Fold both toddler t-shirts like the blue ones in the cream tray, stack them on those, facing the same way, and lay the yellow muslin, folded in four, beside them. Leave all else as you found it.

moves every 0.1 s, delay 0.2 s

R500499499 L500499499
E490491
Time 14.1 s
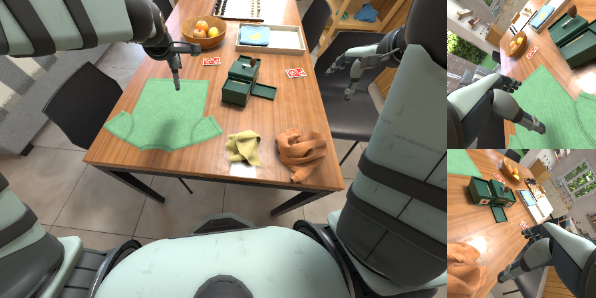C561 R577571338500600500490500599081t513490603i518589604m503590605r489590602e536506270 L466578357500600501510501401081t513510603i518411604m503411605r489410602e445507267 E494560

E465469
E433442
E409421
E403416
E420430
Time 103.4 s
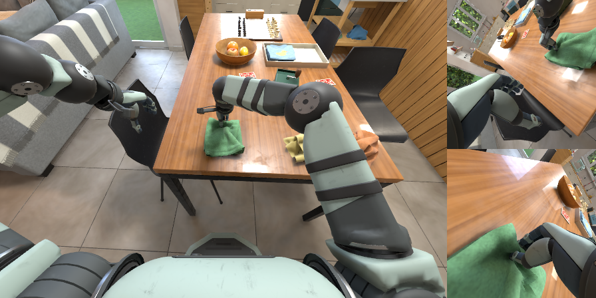C556 R499627371499599486499514599003t512525605i518540605m503540606r490539602e540550304 L443586334500600500474500403066t512500604i517422605m503421605r489421602e389540266 E500555

R503484496506500499500
R503475493509500499500
R502469491510500500500
R502468489511500500500
R502469487512500500500
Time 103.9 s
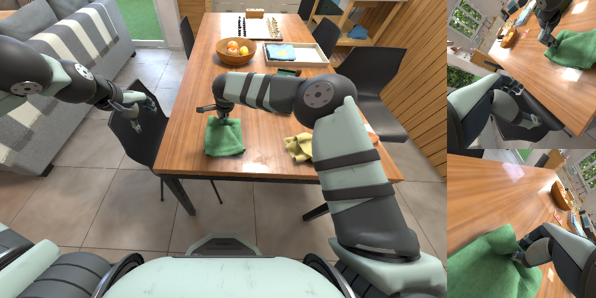C556 R500618369501600495499505600003t512525605i518540605m503541606r490539602e544541300 L443586334500600500474500403066t512500604i517422605m503421605r489421602e389540265 E500555

R501470485512500500500
R501471483513500500500
R501472482513500500500
R501473481513500501500
R501472482513500501500
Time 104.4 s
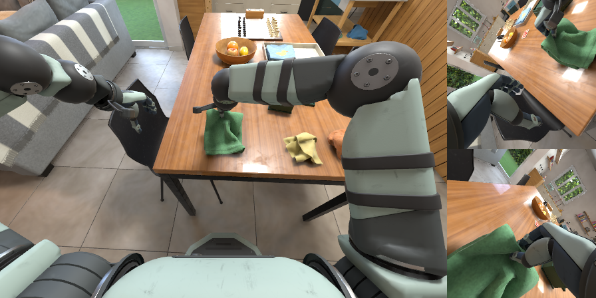C556 R500601362501598520499480598002t512526605i518540605m503541607r490538602e549528293 L443586334500600500474500403066t512500604i517422605m503421605r489421602e389540266 E500555

R501472482514500500500e500485487
R501473483514500500500
R501473483514500500500
R501472483515500500500
R501474483514500500500
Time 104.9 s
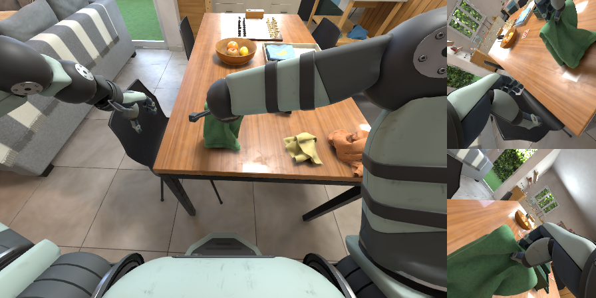C556 R500588355500591542499458591002t512526605i518540605m503541607r490538602e549519285 L443586334500600500474500403066t512500604i517422605m503421605r489421602e389540266 E500555

R501477484513500500500
R501481487511500500500e485489481
R501485490509500500500e485490481
R501490494505501500500e490494488
Re495498496
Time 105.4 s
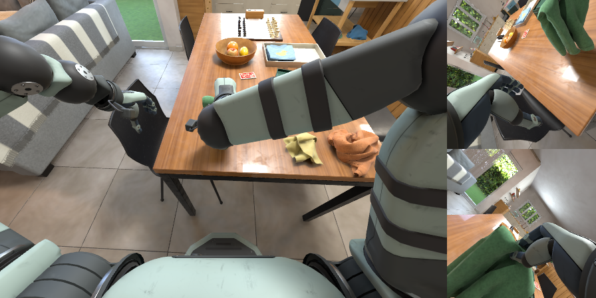C556 R500575348500578562499438578002t512526605i518540605m503541607r490538602e543512275 L443586334500600500474500403066t512500604i517422605m503421605r489421602e389540266 E500555

R502499499501500500500
hold
hold
hold
hold
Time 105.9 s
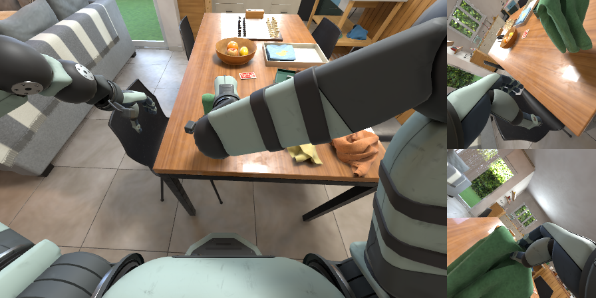C556 R500573347500576565499435576002t512526605i518540605m503541607r490538602e542511273 L443586334500600500474500403066t512500604i517422605m503421605r489421602e389540266 E500555

hold
hold
hold
hold
hold
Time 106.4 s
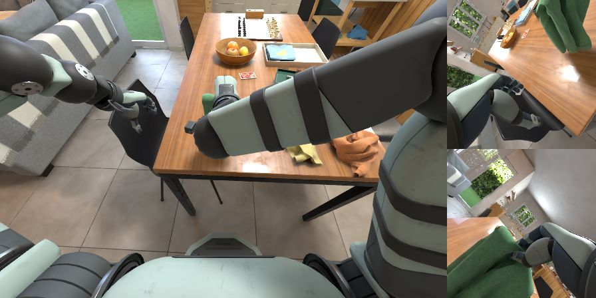C556 R500573347500576565499435576002t512526605i518540605m503541607r490538602e542511273 L443586334500600500474500403066t512500604i517422605m503421605r489421602e389540266 E500555

hold
hold
hold
hold
hold
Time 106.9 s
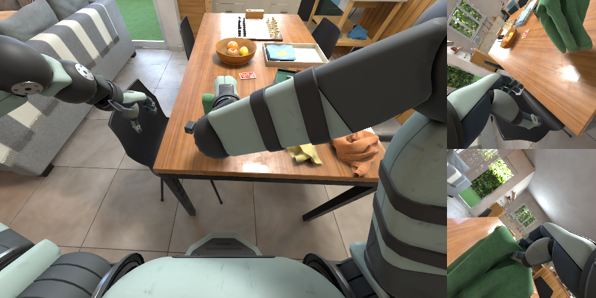C556 R500573347500576565499435576002t512526605i518540605m503541607r490538602e542511273 L443586334500600500474500403066t512500604i517422605m503421605r489421602e389540266 E500555

hold
hold
hold
hold
hold
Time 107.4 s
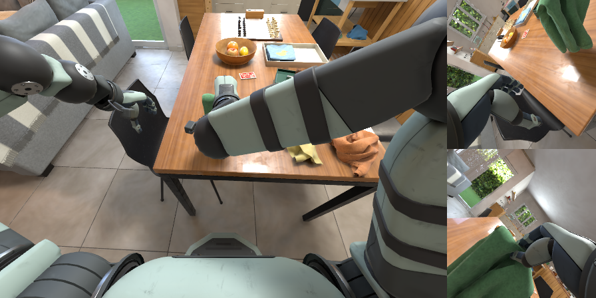C556 R500573347500576565499435576002t512526605i518541605m503541607r490538602e542511273 L443586334500600500474500403066t512500604i517422605m503421605r489421602e389540266 E500555

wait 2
R501498499
R501494499e500495501 L501494499e500495500
R501486499e500487501 L501486499e500487500
R501480498e500481501 L501480499e500481501
R501480498e499481502 L501480498e500481501
R501485499e499486502 L501485499e500486501
L501493499
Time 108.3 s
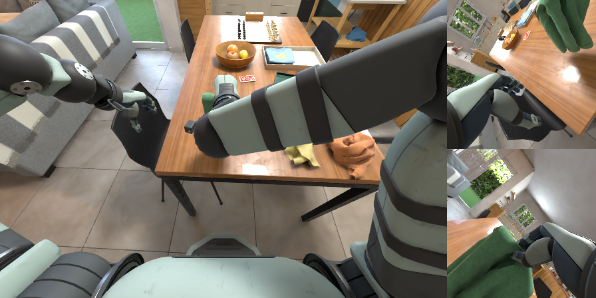C556 R500573347500576565499435576002t512526605i518541605m503541607r490538602e542512273 L443586334500600500474500403066t512500604i517422605m503421605r489421602e389541266 E500555

hold
hold
hold
hold
hold
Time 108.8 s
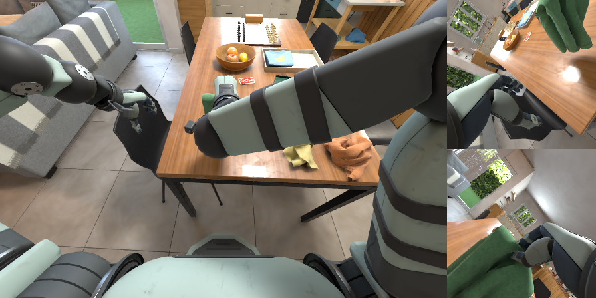C556 R500573347500576565499435576002t512526605i518541605m503541607r490538602e542511273 L443586334500600500474500403066t512500604i517422605m503421605r489421602e389540266 E500555

hold
hold
hold
B503497502
B508490507
B516482513
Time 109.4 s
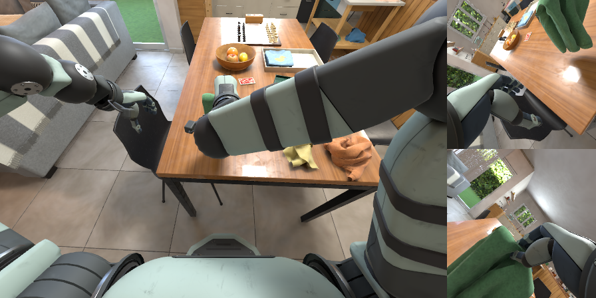C556 R500573347500576565499435576002t512526605i518541605m503541607r490538602e542511274 L443586334500600500474500403066t512500604i517422605m503421605r489421602e390540266 E500555

B522475519
B528469524
B534463528
B539458532
B542455534
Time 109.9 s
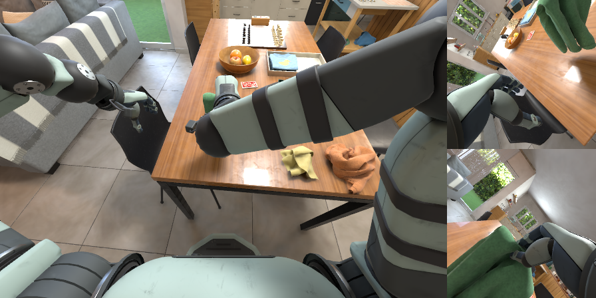C556 R500573347500576565499435576002t512526605i518541605m503541607r490538602e544512276 L443586335500600500474500403066t512500604i517422605m503421605r489421602e392540267 E500555

B545452537
B546450538
B547450539
R500499498 B546450538
B545452537
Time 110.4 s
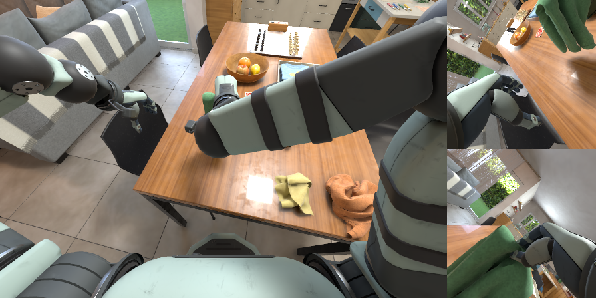C556 R500573347500576565499435576002t512526605i518541605m503541607r490538602e544511277 L443586335500600500474500403066t512500604i517422605m503421605r489421602e391540267 E500555

B542454535
B539457533
B534462528
B530468524
B524474520
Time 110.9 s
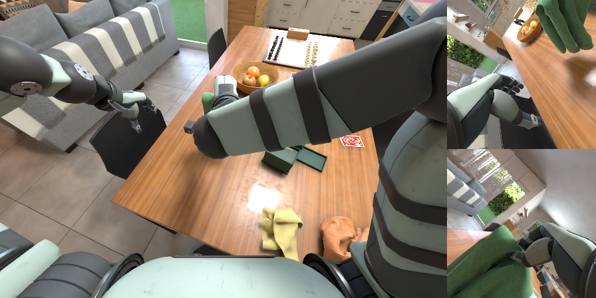C556 R499573347500576565499435576002t513527605i518541605m503541607r490538602e541511273 L443586334500600500474499403066t512500604i517422605m503421605r489421602e389540265 E500555

B517481515
L499499498 B510488509
hold
hold
hold
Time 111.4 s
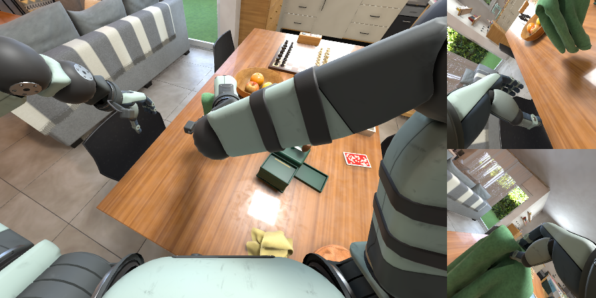C556 R499573346500576565499435576002t513527605i518541605m503541607r490538602e541511272 L443586334500600500474499403066t512500604i517422605m503421605r489421602e389540265 E500555

hold
hold
hold
hold
hold
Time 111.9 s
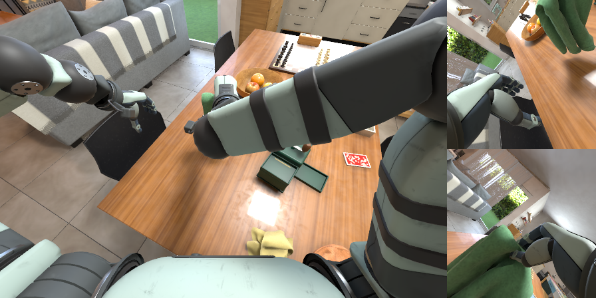C556 R500573347500576565499435576002t513527605i518541605m503541607r490538602e542511273 L443586334500600500474499403066t512500604i517422605m503421605r489421602e389540266 E500555

hold
hold
hold
hold
E495499
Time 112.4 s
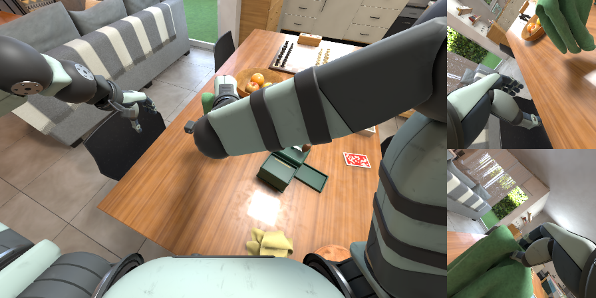C556 R500573347500576565499435576002t513527605i518541605m503541607r490538602e542511273 L443586334500600500474500403066t512500604i517422605m503421605r489421602e389540266 E500555

E476495
E452490
E439487
E448489
hold
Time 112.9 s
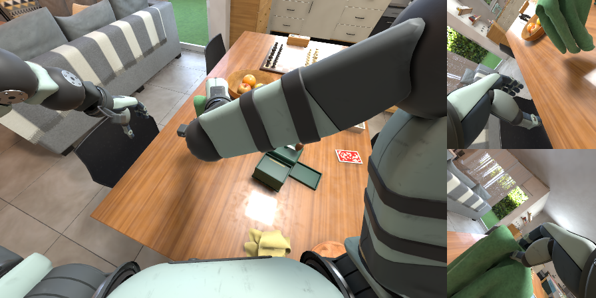C555 R486573346493576564490435576002t513527605i518541605m503541607r490538602e537512277 L431586327500600500486500401066t512500604i517422605m503421605r489421602e386540252 E493554

hold
hold
hold
hold
hold
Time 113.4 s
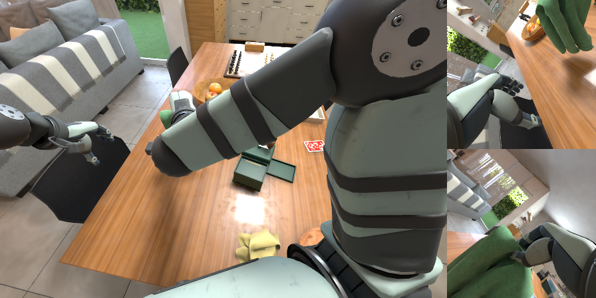C553 R470574342483576563479435573002t513527605i518541605m503541607r490538602e529512282 L418587315500600500500500400066t512500604i517422605m503421605r489421602e384541235 E485552

hold
hold
hold
hold
hold
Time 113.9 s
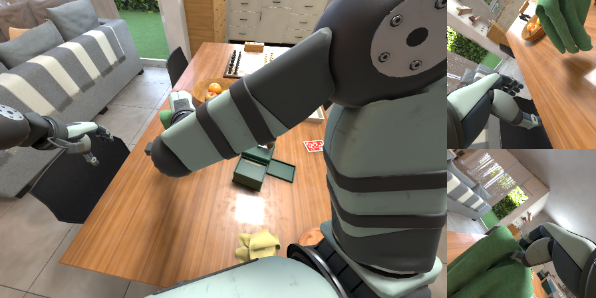C553 R470574342483576563479435573002t513527605i518541605m503541607r490538602e529512282 L418587315500600500500500400066t512500604i517422605m503421605r489421602e384541235 E485552

hold
hold
hold
R502502497497500499500
R503506493493500498500
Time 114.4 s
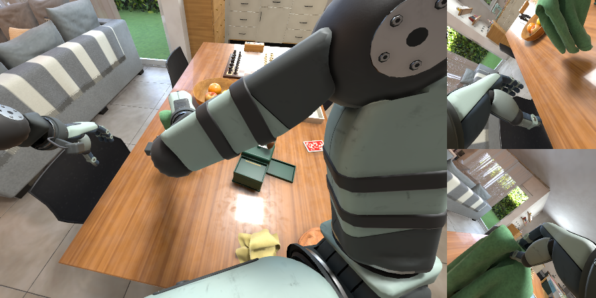C553 R470574342483576563479435573002t513527605i518541605m503541607r490538602e529512282 L418587315500600500500500400066t512500604i517422605m503421605r489421602e384541235 E485552

R504510492489500498500
R504513492487500497500
R503515494486500496500
R502516496486500496500
R501517499486501497500
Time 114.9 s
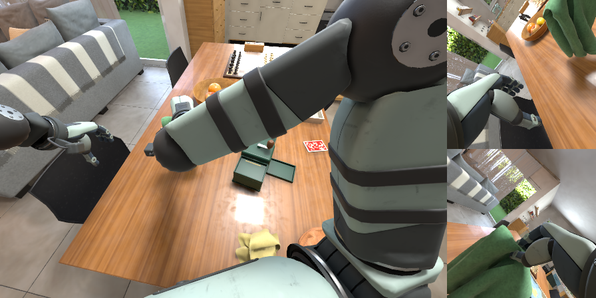C553 R471580338487586549477450583002t513527605i518541605m503541607r490538602e534513285 L418587315500600500500500400066t512500604i517422605m503421605r489421602e384541235 E485552

R501518501486501497500
R500519504486500496500
R499520508485499496500
R498521512486500496500
R497522515487500497500
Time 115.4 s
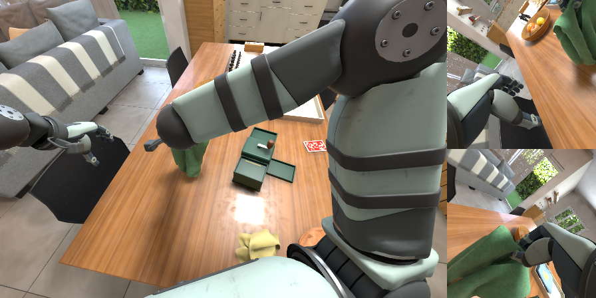C553 R471590339494597525475475593002t513526605i518541605m503541606r490538602e536517292 L418587315500600500500500400066t512500604i517422605m503421605r489421602e384541235 E485552

R496521516490500498500
R496519517492500498500
R496518518494500498500
R496517519495500499500
R495516519495500499500
